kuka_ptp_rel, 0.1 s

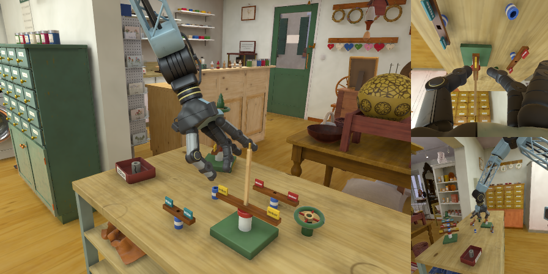R joints 51 41 17 111 -69 41 43, 509 -501 147, -15 -46 -87, 93 -38 4, 32, tips 0 -28 176, 30 123 159, 0 27 178, -30 122 160. Torso joints 633. Camera -91 -700 431, 89 34 -31, 37 -93 1

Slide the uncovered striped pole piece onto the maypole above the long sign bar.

PTP_REL {A1 -1.82, A2 1.74, A3 -0.35, A4 -1.55, A5 0.08, A6 0.68, A7 1.34}
GRIP(31.8)
